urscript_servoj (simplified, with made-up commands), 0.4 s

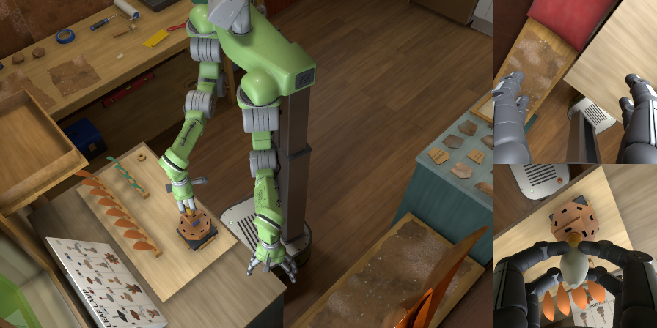R joints -51 6 89 11 50 -135 27, 385 184 237, -1 0 -100, 27 96 0, 9, tips 19 -14 130, 18 11 131, -18 10 129, -18 -5 129. L joints 65 -42 85 73 132 131 -153, 237 535 189, 8 18 -98, 77 -64 -5, 126, tips 18 74 147, 18 -74 147, -18 -74 147, -18 74 147. Torso joints 821. Base. Camera 502 1039 1540, -23 -56 -80, -88 46 -6
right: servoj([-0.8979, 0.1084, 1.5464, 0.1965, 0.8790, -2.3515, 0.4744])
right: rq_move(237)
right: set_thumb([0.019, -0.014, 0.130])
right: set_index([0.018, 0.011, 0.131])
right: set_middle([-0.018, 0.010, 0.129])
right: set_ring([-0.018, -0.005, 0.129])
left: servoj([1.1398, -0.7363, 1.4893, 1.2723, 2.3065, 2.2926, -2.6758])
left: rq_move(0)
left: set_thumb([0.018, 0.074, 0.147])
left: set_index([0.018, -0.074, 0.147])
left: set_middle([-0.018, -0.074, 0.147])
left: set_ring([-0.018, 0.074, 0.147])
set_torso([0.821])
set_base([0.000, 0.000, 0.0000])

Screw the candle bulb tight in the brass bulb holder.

right: servoj([-0.9036, 0.1045, 1.5539, 0.1972, 0.8714, -2.3500, 0.4925])
right: rq_move(191)
right: set_thumb([0.018, -0.033, 0.146])
right: set_index([0.018, 0.032, 0.147])
right: set_middle([-0.018, 0.032, 0.147])
right: set_ring([-0.018, -0.033, 0.147])
left: servoj([1.1422, -0.7365, 1.4886, 1.2731, 2.3081, 2.2919, -2.6772])
